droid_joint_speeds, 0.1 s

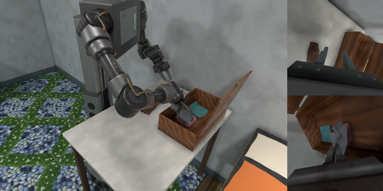R joints 52 33 -80 99 -39 -21 -27, 513 -64 150, 26 59 -76, -30 -70 -64, 5. L joints -1 27 -40 139 -31 -103 -28, 344 189 181, 53 10 -84, 83 -27 49, 45. Torso joints 916. Base. Camera 563 -957 822, -27 78 -57, 94 35 4

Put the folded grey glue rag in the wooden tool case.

[-0.01, -0.07, -0.01, -0.11, 0.02, 0.01, -0.04, 0.99, 0.00, 0.00, 0.00, 0.00, 0.01, 0.01, -0.01, 0.59, 0.000, 0.000, 0.000, 0.00]
